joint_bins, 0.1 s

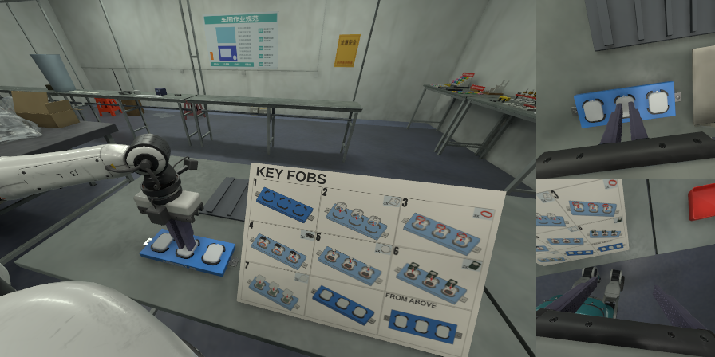R joints 130 51 -87 119 -50 106 -106, 300 -200 1072, 0 0 -100, 0 -100 0, 128. L joints 86 97 -82 136 -87 92 57, 277 380 857, 0 0 -100, 32 -95 0, 14. Torso joints 275. Base. Camera 145 46 1262, 70 44 -57, 53 -85 0

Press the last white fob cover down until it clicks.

128 128 128 128 128 128 128 255 129 128 130 128 131 131 128 29 128 128 128 128
